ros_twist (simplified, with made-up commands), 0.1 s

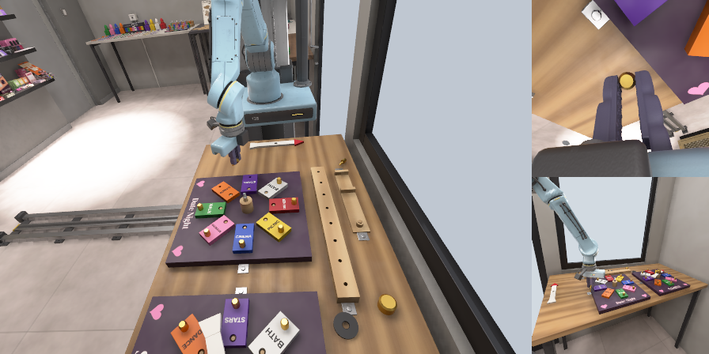R 545 -89 59, -3 -4 -100, 87 -49 0, 12. Base. Camera 1169 35 471, -78 -6 -62, 1 99 -10

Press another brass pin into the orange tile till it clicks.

twist: {linear: {x: 0.096, y: -0.082, z: 0.014}, angular: {x: 0.98, y: -0.52, z: 0.00}}
gripper: {position: 0.006}
cmd_vel: {linear: {x: 0.000, y: 0.000}, angular: {z: 0.00}}
